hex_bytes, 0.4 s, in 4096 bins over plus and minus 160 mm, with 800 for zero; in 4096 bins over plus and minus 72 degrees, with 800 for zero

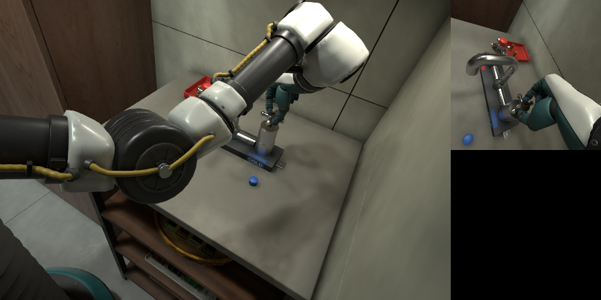R 151 367 496, 0 100 0, -24 0 97, 8, tips 15 32 124, 16 63 125, 7 45 63, -10 42 56, -22 42 51. Base. Camera 500, 8 70 71, 99 -11 0

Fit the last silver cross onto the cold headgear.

7FB7FC87E800800800FFF80D7F7807800800800800800800800800800800800800800800800
